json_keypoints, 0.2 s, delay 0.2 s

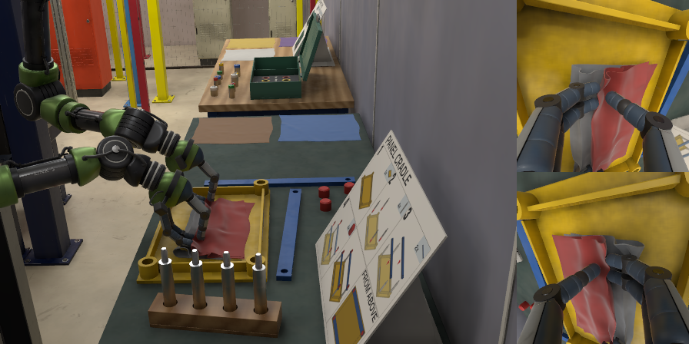R 437 -101 48, 37 -1 -93, -93 1 -37, 7, tips 0 -12 144, 12 13 146, -12 12 146. L 439 82 48, 37 0 -93, 93 -1 37, 7, tips 0 12 144, 12 -12 146, -12 -12 146. Base. Camera 633 -1183 668, -5 91 -40, 100 3 -4
{"right": {"points": [392.8, -99.7, 159.6, 449.9, -100.7, 53.2, 424.8, -100.5, 43.1], "thumb": [0.0, -11.9, 144.0], "index": [11.5, 12.5, 145.7], "middle": [-11.5, 12.0, 145.5]}, "left": {"points": [394.2, 82.6, 159.7, 451.5, 82.3, 53.4, 426.5, 82.4, 43.3], "thumb": [0.0, 12.0, 144.0], "index": [11.5, -12.2, 145.9], "middle": [-11.5, -11.9, 145.6]}, "base": [0.0, 0.0, 0.000]}

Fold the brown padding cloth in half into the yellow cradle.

{"right": {"points": [392.7, -99.7, 159.6, 456.3, -100.8, 55.8, 418.3, -100.4, 40.6], "thumb": [0.0, -19.9, 145.7], "index": [11.5, 19.1, 146.4], "middle": [-11.5, 18.9, 146.6]}, "left": {"points": [394.1, 82.6, 159.8, 457.9, 82.2, 56.1, 419.8, 82.4, 40.7], "thumb": [0.0, 20.2, 145.6], "index": [11.5, -19.2, 146.7], "middle": [-11.5, -18.6, 146.5]}}
